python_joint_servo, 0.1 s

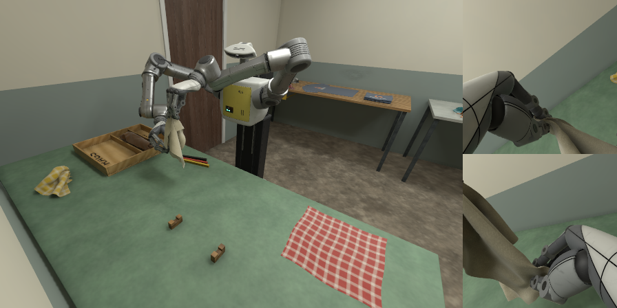R joints 108 43 -123 88 -60 -12 -113, 711 64 971, 2 83 -56, 100 1 4, 0, tips 18 47 132, 26 59 135, 6 58 134, -11 53 132. L joints 125 63 -113 114 58 -50 91, 724 141 1142, 34 -2 -94, -94 6 -34, 0, tips 18 -48 133, 28 -57 137, 6 -46 133, -11 -52 132. Torso joints 604. Base. Camera 1196 766 1410, -70 -52 -50, -61 79 3
right.servo_j([1.892, 0.758, -2.149, 1.535, -1.052, -0.202, -1.969])
right.gripper.move(0.000)
right.move_thumb(0.018, 0.047, 0.132)
right.move_index(0.026, 0.059, 0.135)
right.move_middle(0.006, 0.058, 0.134)
right.move_ring(-0.011, 0.053, 0.132)
left.servo_j([2.189, 1.103, -1.980, 1.983, 1.009, -0.881, 1.593])
left.gripper.move(0.000)
left.move_thumb(0.018, -0.048, 0.133)
left.move_index(0.028, -0.057, 0.137)
left.move_middle(0.006, -0.046, 0.133)
left.move_ring(-0.011, -0.052, 0.132)
torso.move(0.604)
base.move(0.000, 0.000, 0.000)

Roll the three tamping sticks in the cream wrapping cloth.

right.servo_j([1.892, 0.758, -2.148, 1.530, -1.056, -0.195, -1.970])
right.move_thumb(0.020, 0.071, 0.120)
right.move_index(0.022, 0.041, 0.128)
right.move_middle(0.006, 0.050, 0.130)
left.servo_j([2.187, 1.101, -1.980, 1.979, 1.008, -0.879, 1.592])
left.move_thumb(0.018, -0.059, 0.130)
left.move_index(0.023, -0.044, 0.132)
left.move_middle(0.006, -0.047, 0.133)
